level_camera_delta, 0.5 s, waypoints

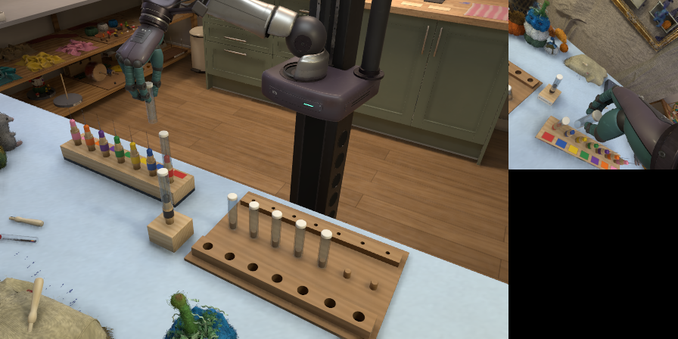R -222 394 821, -1 100 -1, -51 -1 -86, 12, tips 15 31 124, 23 58 126, 7 58 125, -10 43 56, -22 42 51. Base. Camera 666, 1 58 81, 100 -1 0

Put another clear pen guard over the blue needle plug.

R476519516500500500488t502518494i498490497m499492496r500500500l501500500 B500500500
